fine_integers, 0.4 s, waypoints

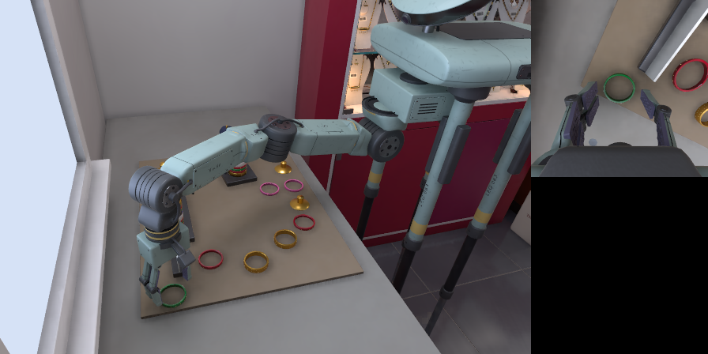R 849 306 52, 0 0 -100, -85 -52 0, 69. Base. Camera 811 860 691, -23 -79 -56, -97 25 4
84895,30579,5237,-27381,15390,-15,6931,0,0,0

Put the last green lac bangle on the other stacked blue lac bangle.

84899,30598,2650,-27383,15386,-14,4828,1,-1,0
